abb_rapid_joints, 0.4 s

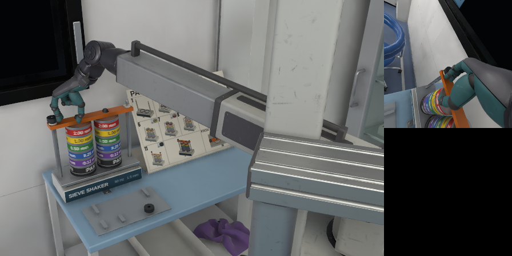R joints -69 97 294 17 -64 -29, 301 830 273, 0 0 -100, -9 100 0, 44, tips 15 18 122, 23 75 123, 6 77 123, -8 31 78, -18 32 70. Torso joints 679. Base. Camera -678 154 814, 86 26 -45, 30 -95 2
MoveAbsJ [-68.9,97.0,293.9,17.4,-63.6,-29.5], vmax, fine, tool0;
g_MoveTo 43.7;
Set_thumb [15.0,17.6,121.8];
Set_index [23.0,75.2,122.5];
Set_middle [6.0,77.4,122.6];
Set_ring [-8.3,31.3,78.0];
Set_little [-18.3,31.9,70.3];
Set_torso [679.3];
Set_base [0.0,0.0,0.0];

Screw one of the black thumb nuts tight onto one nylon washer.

MoveAbsJ [-72.1,97.0,294.3,15.4,-62.9,-26.1], vmax, fine, tool0;
g_MoveTo 45.7;
Set_thumb [15.1,16.7,121.8];
Set_index [23.5,77.9,122.6];
Set_middle [6.5,78.9,122.5];
Set_ring [-8.3,31.2,77.7];
Set_little [-18.0,32.2,70.8];
Set_base [0.0,-0.1,0.0];
